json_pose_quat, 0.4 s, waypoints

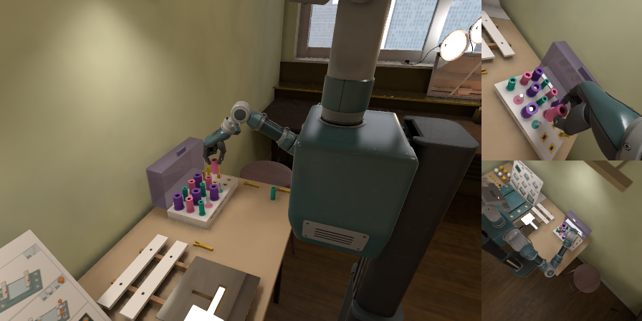R 470 -325 188, 0 -1 -100, 93 38 0, 11, tips 15 30 124, 15 67 125, 7 45 62, -10 42 56, -22 42 51. Base. Camera 66 455 687, 31 -81 -49, -94 -35 -1
{"arm": {"position": [0.470, -0.325, 0.188], "rotation": [0.004, 0.559, 0.829, -0.002], "gripper": 0.011, "thumb": [0.015, 0.030, 0.124], "index": [0.015, 0.067, 0.125], "middle": [0.007, 0.045, 0.062], "ring": [-0.010, 0.042, 0.056], "little": [-0.022, 0.042, 0.051]}, "base": [0.000, 0.000, 0.000]}

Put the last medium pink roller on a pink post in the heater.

{"arm": {"position": [0.461, -0.240, 0.164], "rotation": [-0.002, 0.489, 0.872, 0.001], "gripper": 0.000, "thumb": [0.015, 0.041, 0.121], "index": [0.016, 0.058, 0.123], "ring": [-0.010, 0.042, 0.057], "little": [-0.021, 0.042, 0.051]}}
